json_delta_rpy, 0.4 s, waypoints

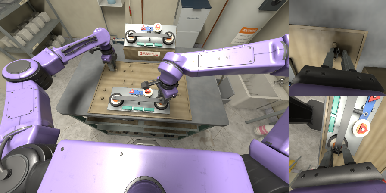R 358 -66 98, 0 0 -100, 91 42 0, 31. L 613 256 25, 0 -1 -100, 99 -11 0, 27. Base. Head 4 61. Camera 116 5 546, 48 3 -88, 7 -100 0

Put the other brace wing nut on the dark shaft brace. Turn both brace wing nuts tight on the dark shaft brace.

{"right": {"position": {"x": -0.5, "y": -0.4, "z": -1.5}, "rotation": {"roll": 0.0, "pitch": -0.3, "yaw": 0.0}, "grip": 0.00}, "left": {"position": {"x": -0.5, "y": -0.2, "z": -1.4}, "rotation": {"roll": 0.0, "pitch": -0.1, "yaw": 0.0}, "grip": 0.00}}
